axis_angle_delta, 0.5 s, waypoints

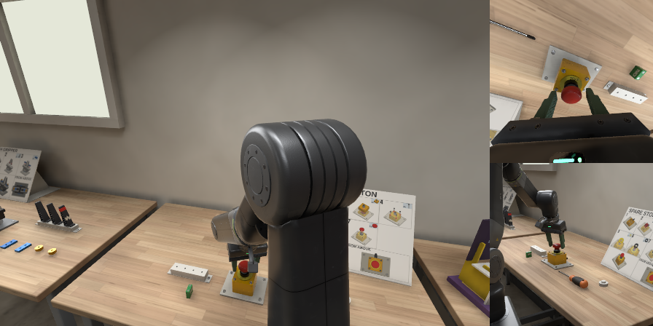R 420 280 95, 23 18 -96, -61 79 0, 56. Base. Camera -85 41 639, 85 40 -34, 43 -90 0

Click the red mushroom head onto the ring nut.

position: -1.5 -1.2 5.4; gripper: 6.2
base: 0.0 0.0 0.0
